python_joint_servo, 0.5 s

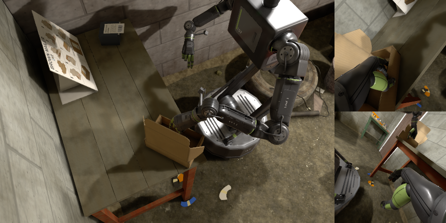R joints -37 30 13 90 105 -62 -109, 202 -297 623, 19 32 -93, 45 81 37, 70, tips 15 4 124, 24 89 125, 6 89 126, -10 40 66, -21 39 59. L joints 34 41 -37 109 40 -73 22, 508 185 850, 3 -1 -100, -93 35 -3, 19, tips 17 -38 123, 24 -97 127, 7 -48 124, -10 -43 56, -22 -42 51. Torso joints 394. Base. Camera 775 676 1995, -19 -45 -87, -91 42 -2
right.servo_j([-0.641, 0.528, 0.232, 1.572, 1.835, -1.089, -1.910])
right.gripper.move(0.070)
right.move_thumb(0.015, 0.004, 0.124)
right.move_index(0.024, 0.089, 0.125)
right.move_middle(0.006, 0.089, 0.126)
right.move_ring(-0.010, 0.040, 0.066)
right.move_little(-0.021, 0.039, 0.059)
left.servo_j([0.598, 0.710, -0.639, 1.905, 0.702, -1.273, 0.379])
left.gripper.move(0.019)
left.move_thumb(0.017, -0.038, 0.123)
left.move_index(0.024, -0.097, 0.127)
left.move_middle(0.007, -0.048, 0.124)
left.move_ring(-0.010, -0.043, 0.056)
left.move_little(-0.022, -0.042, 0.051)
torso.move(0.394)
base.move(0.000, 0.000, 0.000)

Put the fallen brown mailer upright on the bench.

right.move_thumb(0.015, 0.005, 0.125)
right.move_middle(0.006, 0.089, 0.125)
right.move_ring(-0.010, 0.040, 0.065)
left.servo_j([0.592, 0.662, -0.641, 1.923, 0.561, -1.359, 0.550])
left.gripper.move(0.018)
left.move_thumb(0.017, -0.037, 0.123)
left.move_index(0.024, -0.092, 0.127)
left.move_middle(0.006, -0.049, 0.124)
left.move_ring(-0.010, -0.044, 0.056)
left.move_little(-0.021, -0.041, 0.051)
